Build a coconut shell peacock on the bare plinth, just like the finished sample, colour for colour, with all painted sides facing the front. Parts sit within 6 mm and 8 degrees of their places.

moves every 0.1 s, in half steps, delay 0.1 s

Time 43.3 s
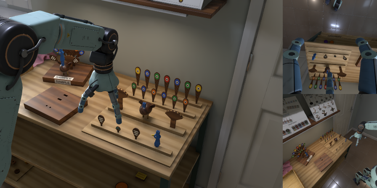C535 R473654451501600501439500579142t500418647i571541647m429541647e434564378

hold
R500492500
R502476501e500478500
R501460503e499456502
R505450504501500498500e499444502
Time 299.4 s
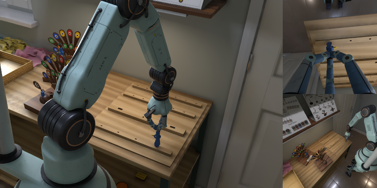C535 R522697479500600501455499589000t500494645i505502646m491506646e489561448

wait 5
Rt500517489i476487481m524486482
Rt500508496i489494493m511494494
Rt500499500i501500500m499500500
Rt500497500i502501500m498501500
Rt500496500i504502500m497502500
Rt500487500i513508500m488507500
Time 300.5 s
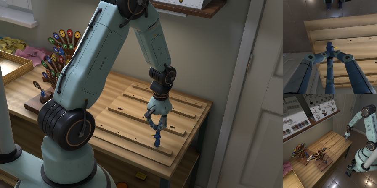C535 R522697479500600501455499589005t500491646i507503646m488507647e489561448

Rt500482500i523514500m477513499
Rt500479501i520512500m483510500
Ri512508500m491505500
hold
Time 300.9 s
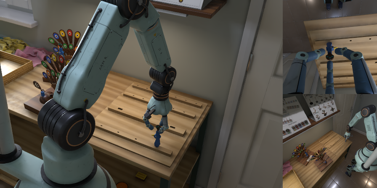C535 R522697479500600501455499589047t500471646i527515646m470517646e489561448

hold
Rt500499500
R500498500
R498496499
R498494499
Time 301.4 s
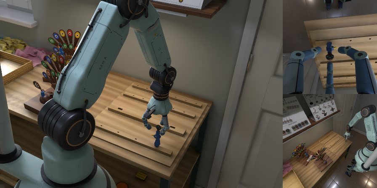C535 R522697479500600501455499589052t500466647i529517646m470517646e489560448

R500486500
R500472500
R499460504
R496454511
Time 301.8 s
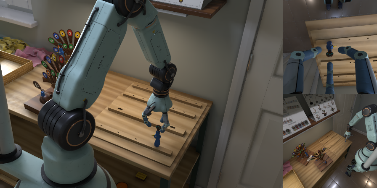C535 R522693479500600501455499589052t500466647i529517646m470517646e487559446

R495450522500498500500
R493446527498496499500
R498454514497494501500
R502466492497492501500
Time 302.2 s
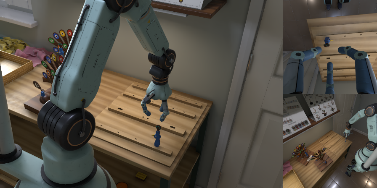C535 R520680484500600500452500588052t500466647i529517646m470517646e480553441

R507490477499492502500
R509514473500494500500
R506536481498496499500
R503548490498496499500
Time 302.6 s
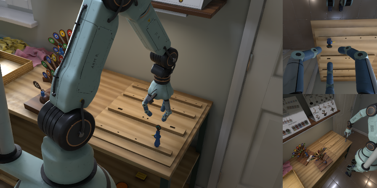C535 R522682479500600500448500586052t500466647i529517646m470517646e482554440

R501542498
R500526500
R500514500500500500500
hold
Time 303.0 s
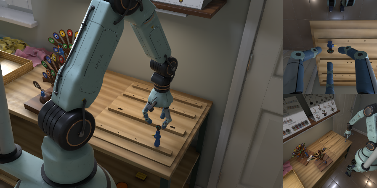C535 R522689479500600499447501585052t500466647i529517646m470517646e485556444

R500502500
hold
hold
R500514500t500504500i497498500m503498500
R500528500t500506500i496498500m504497500
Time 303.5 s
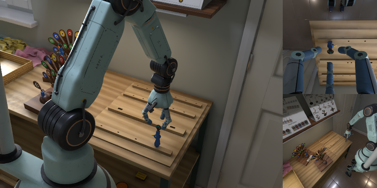C535 R522690479500600499447501585052t500466647i529517646m470517646e485557444

R500538500i496498500
R500544500500498500500t500506500i496498500m504498500
R500548500t500506500i496498500m504498500
R500548500500500500500t500506500i496498500m504498500
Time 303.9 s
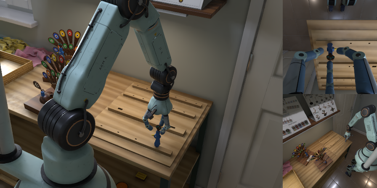C535 R522700479500600499446501584038t500475647i524514646m475514646e491562450

R500548500t500506500i496497500m504498500
R500548500t500506500i496497500m504498500
R500546500t500506500i496497500m504498500
R500540500t500506500i496498500m504498500
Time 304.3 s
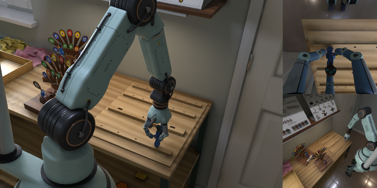C535 R522709479500600499447501585028t500481647i520511646m479512646e495567454

R500530500t500506500i496498500m504498500
R500518500t500506500i496498500m504497500
R500510500t500506500i496498500m504497500
Rt500506500i496498500m504497500
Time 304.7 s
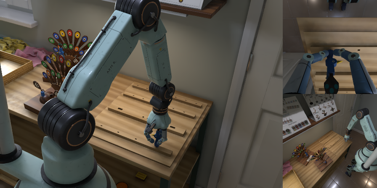C535 R522715479500600499447501585016t500488647i515509646m484509647e498572457

Rt500501499i496498500m504498500
Ri496497500m501500500
Rt500499499i496497500
Ri496497500
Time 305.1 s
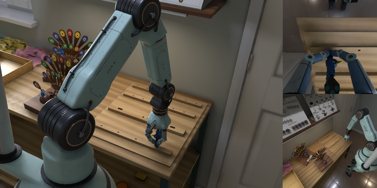C535 R522715479500600499447501585011t500490647i511506647m486508647e498572457

Ri495498500
R500498500i495498500
R500496500i495497500
R500492500t500507497i491495494m510494495
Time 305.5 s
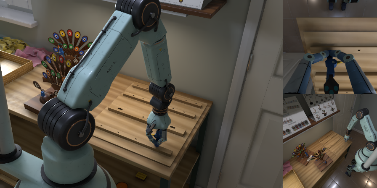C535 R522715479500600499447501585008t500489647i508504648m485509647e498572457

R500482500t500514492i482491486m519489488
R500474500t500517490i479490483m523487485
R500466500t500512493i484492488m518490489
R500462500
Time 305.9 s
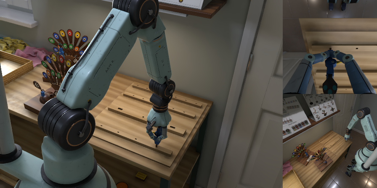C535 R522711479500600499447501585003t500492645i505502645m487508646e496569455

R502464501t500512494
R500476500
R500488500
hold
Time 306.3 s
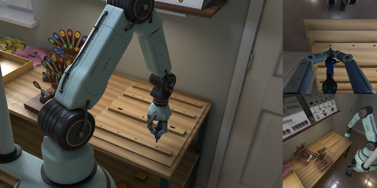C535 R522704479500600499447501585003t500493645i506502645m487508646e493565452

hold
hold
R497484501
R492466506
R472450514
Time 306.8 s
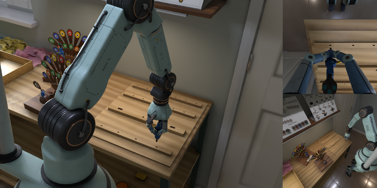C535 R522703479500600499447501585003t500493645i506502646m487508646e492564451

R450442524
R433442533
R423448538t500514492i481491487m520488488
R416456540t500515490i479489484m522487485
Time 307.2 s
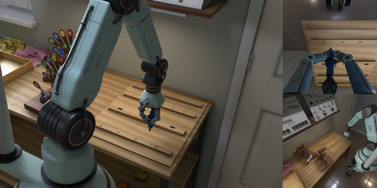C535 R512691484500600499447501585003t500493645i506502646m487508646e481556447

R413464541t500517489i477488482m524485483
R411470541
R409474542
R409476542500502500500
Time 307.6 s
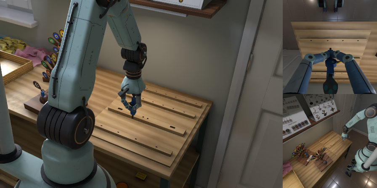C535 R491682493501600499447501585002t500493645i505502645m487508646e467551444

R409480542
R404482543502504501500
R407484541
R404484543502504501500
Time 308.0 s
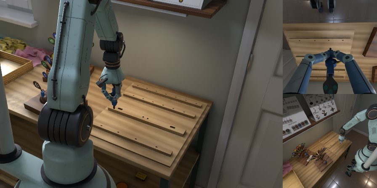C535 R470677502502600499449501586002t500493645i505502645m487508646e459551445

R404486543502504501500
R404488543502504501500
R404490543502504501500
R404490543502504501500
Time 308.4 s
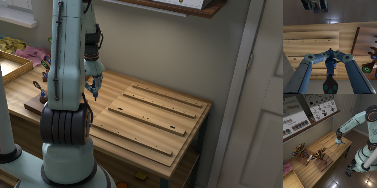C535 R452674510502600500451501587002t500493645i505502645m487508646e454551448

R407492541
R404492543504504501500
R404494543
R405496541502504501500
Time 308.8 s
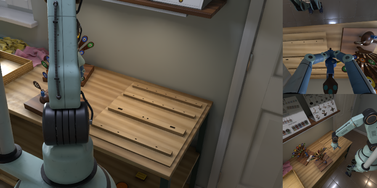C535 R431672520503600502453500589002t500493645i505502645m487508646e446555454

R405498541502504501500
R404500543
R405504541502502501500
R407514539
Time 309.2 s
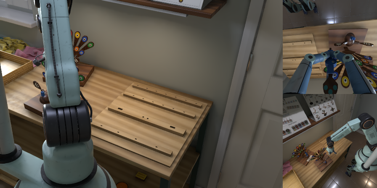C535 R411671529503600502456499590002t500493645i505502645m487508646e436560461

R412524537t500515491i479489484m522487486
R432534528t500517490i477488482m524486484
R454540519502500501500
R478534510
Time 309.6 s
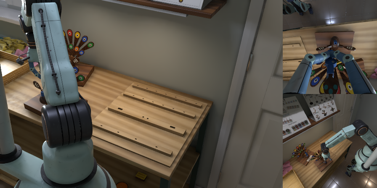C535 R392676536504600502456499590002t500493645i505502645m488508646e425570469

R492522504t500511493i483491488m518489489
R499510502i484492489m517489490
R500506500
hold
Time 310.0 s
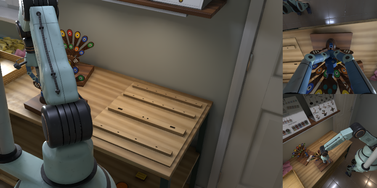C535 R389681538504600503456499590003t500493645i506502646m487508646e423574471

hold
hold
R498502499
R496506499
R496508501503500499500
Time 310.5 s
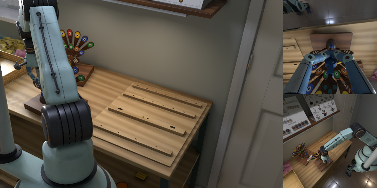C535 R389682538503600503456499590003t500493645i506502646m487508646e423574471

R497510501
R498510499
R500508500
R500506500
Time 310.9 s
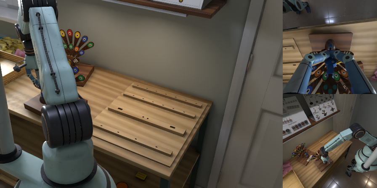C535 R388684538504600504456498590003t500493645i506502646m487508646e422575472

R500504500
R500504500
R500506500
R500510500
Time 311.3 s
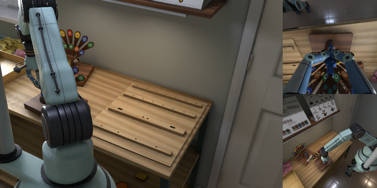C535 R388685538504600504456498590003t500493645i506502646m487508646e422575472

R500510500
R500510500
R500508500
R500508500
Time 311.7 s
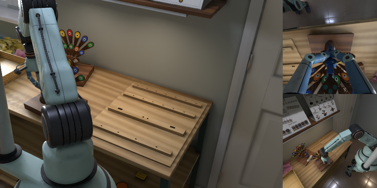C535 R388688538504600504456498590003t500493645i506502646m487508646e421576473

R500508500
R500508500
R501504503496500501500
R500500500500500500500t500514492i481490486m520488487
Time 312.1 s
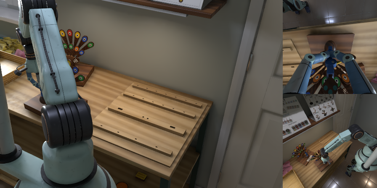C535 R388689538504600503456499590003t500493645i506502645m487508646e421577474

Rt500515491i479489484m522487485
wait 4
Rt500514492i481490486m520488487
R500502500t500511494i484492489m517490490
R500506500
R501506503496500501500t500512493i483492488m518489489
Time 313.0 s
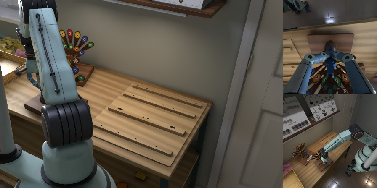C535 R388689538504600504456498590003t500493645i506502645m487508646e421577473

R502504507492500504500t500514492i481490486m520488487
R503504511490500505500t500516491i478489484m523487485
R505504510491500503500t500517489i477488482m524486483
R503506505497500501500m524486484
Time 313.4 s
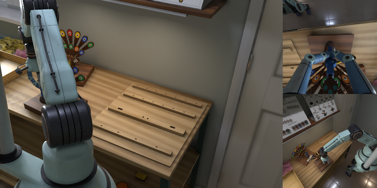C535 R388688539502600499456501590002t500493645i506502645m488507646e422579476

R497506497504500499500
R500502500501500498500
Rt500517490
R503504505500500500500
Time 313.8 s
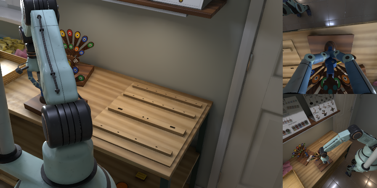C535 R389688539502600499456502590002t500493645i506502645m488507646e422579476

hold
R500504500
hold
R500506500503500499500
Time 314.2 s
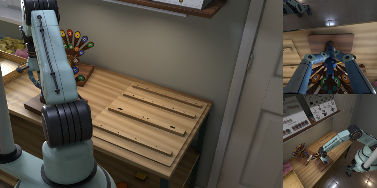C535 R389688539502600499456501590002t500493645i506501645m488507646e422579476

R499506496503502497500
hold
R501506503497500501500
R503504505497500503500
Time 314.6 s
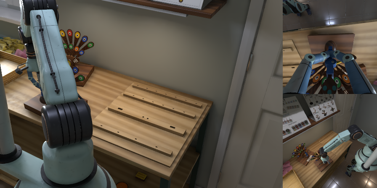C535 R389689539503600501457501590002t500493645i506501645m488507646e421578475

R500504500500500500500
R497506495505500497500
R496506494508500496500
R497504495506500496500
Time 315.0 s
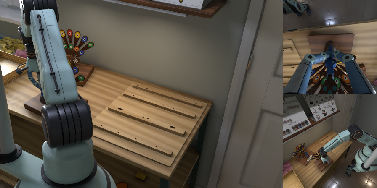C535 R388689538503600502457500590002t500493645i506501645m488507646e422578475

R499504497
hold
hold
R500500500
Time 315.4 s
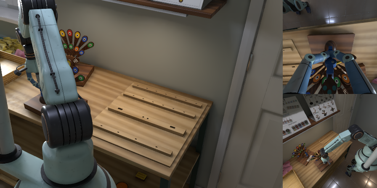C535 R388689538505600504457499590002t500493645i506501645m488507646e421577474

hold
hold
hold
R500504500t500513492i482491487m518489488
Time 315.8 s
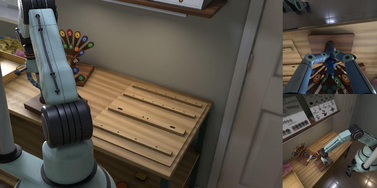C535 R388689538505600504457499590002t500493645i506501645m488508646e421577474

R500504500503500499500t500505498i494497497m507496497
R500504500t500499500i501501500m499500500
Rt500496500i503502500m497501500
R500504500t500494500i505503500m496502500
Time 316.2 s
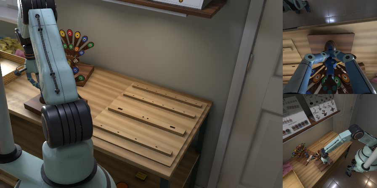C535 R388689538505600505457498590007t500491646i508503646m485509646e421577473

R498498499t500482500i517511500m486508499
R499482497t500474501i528518501m475515500
R500464500t500468501i533521500m469518500
R500450500t500462500i535521500m466519500
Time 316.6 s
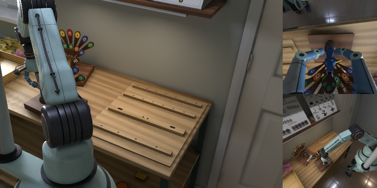C535 R388686538505600505457498590048t500470646i526514647m469518646e421576473

R500442500t500460500i534520500m466519500
R500438500t500465500i526515501m477513501
R498438499t500477499i519511499m486509499
R496438494t500491499m495503499
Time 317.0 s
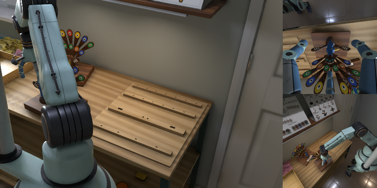C535 R388672537505600505457498590142t500420647i567539647m431540647e423570468

R492438487t500497499
R479436466497498503500t500499500
R465436447494494506500t500499500
R462444442t500501500
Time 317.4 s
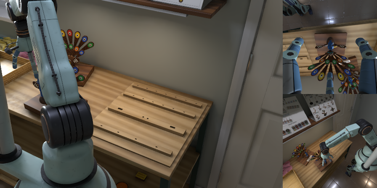C535 R383658531503600503455498589142t500417646i571541647m429541647e425563461

R467458447497496503500
R478472465497498503500
R487484481
R494492492
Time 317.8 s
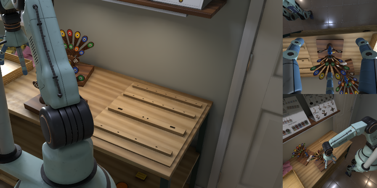C535 R378651522501600502454499589142t500418646i571541647m429541647e425560455

hold
hold
hold
R504490506t500512500i489494500m510494500
R512480516t500513500m511494500
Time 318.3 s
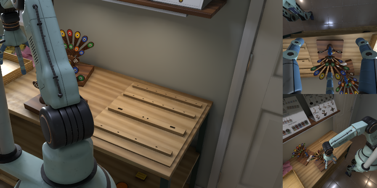C535 R378651522501600502454499589142t500418646i571541647m429541647e425559455

R521486532t500511500i490494500m510494500
R530502545t500507500i491495500m509495500
R532528550t500505500i490494500m510494500
R531550546t500505500i490494500m510494500
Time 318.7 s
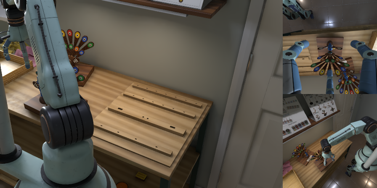C535 R382648528501600501454499589119t500432647i558534647m442534647e426561457

R522558535t500506500i491495500m509495500
R514552521t500507500i490494500m510494500
R508536509t500508500i490494500m510494500
R504522501t500508500i490494500m510494500
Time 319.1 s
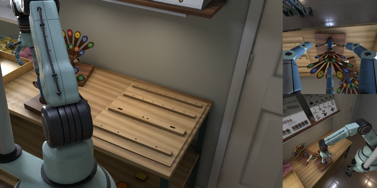C535 R387661536501600501454500589092t500441647i545526647m455526647e426567465

R500510500t500509500i490494500m510494500
R500504500t500509500i490494500m511494500
R500502500t500509500i495497500m505497500
Rt500512500i495497500m505497500
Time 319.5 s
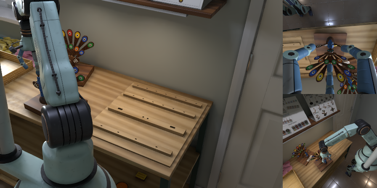C535 R388663536501600501454499589067t500452647i533519647m467519647e426567465

Rt500512500
Rt500502500i495497499m505497499
Rt500508498i487493496m513493496
R499502502t500505500i495497500m505497500
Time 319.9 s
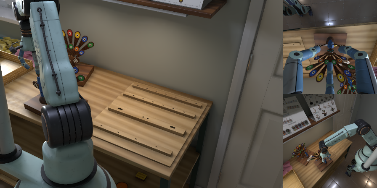C535 R388663536501600502454499589054t500462647i529516647m471516647e426567465

R501510503t500505500i497498501m503498501
R501518503t500503501i499499502m501499502
R501528503t500504500i497498500m503498500
R502534501502498501500t500505500i495497500m505497500
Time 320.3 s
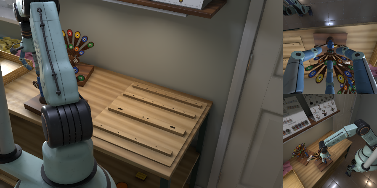C535 R388666537501600502454499589041t500468647i523513647m477513647e425568467

R500536500t500505500i495497500m505497500
R500536500t500505500i496498500m504498500
R500538500t500505500i495497500m505497500
R502538501t500505500i495497500m505497500
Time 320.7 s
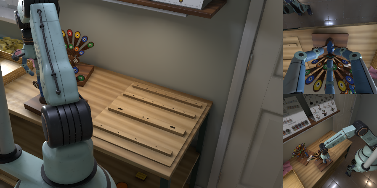C535 R388673537501600502453498588029t500474647i518510647m482510647e424571469

R502538501t500505500i495497500m505497500
R500538500t500505500i495497500m505497500
R500538500t500505500i495497500m505497500
R500536500t500505500i499500500m501500500
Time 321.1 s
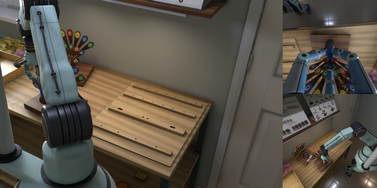C535 R388681537501600502453498588018t500480647i514507647m486508647e423573471

R502532501t500504498i493497496m508496495
R502526501t500510494i484493490m517491489
R500516500t500516491i476488484m525486483
R500510500t500516491i477489484m523487484
